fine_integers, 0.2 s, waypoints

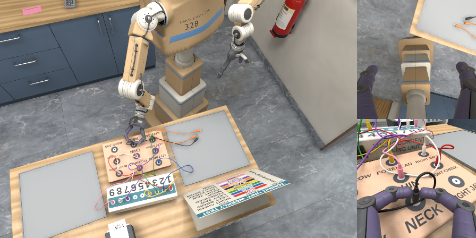R 248 -578 54, 55 -74 -38, -80 -60 0, 9, tips 0 -14 130, 0 12 130. L 347 -18 348, 0 0 -100, 0 -100 0, 126, tips 0 75 146, 0 -74 147. Base. Camera 781 -765 1310, -35 33 -88, 65 76 3
24848,-57813,5419,20221,-10186,13522,948,0,-1381,13002,0,1228,13048,34721,-1843,34823,-31410,4,16,12610,0,7456,14602,0,-7403,14656,0,0,0

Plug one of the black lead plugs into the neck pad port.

24812,-57845,5410,20163,-10156,13579,0,0,-80,12243,0,-921,11730,34733,-1844,34815,-31408,7,16,12610,0,7456,14602,0,-7403,14656,4,8,6
